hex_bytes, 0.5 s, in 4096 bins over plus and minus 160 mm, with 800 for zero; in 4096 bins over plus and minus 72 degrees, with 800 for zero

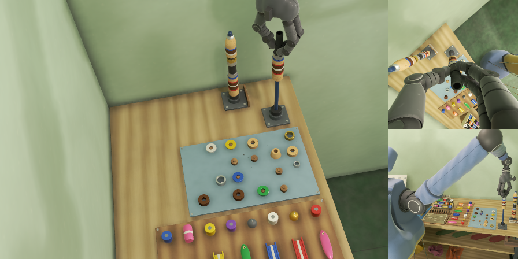R 126 913 944, 5 100 0, 83 -4 -56, 9, tips 0 -16 175, 15 14 178, -15 16 177. Base. Camera 1220, -9 80 60, 99 11 0

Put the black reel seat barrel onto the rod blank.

7F37D9AF9800800800FFF800800800800800800800800800800800800
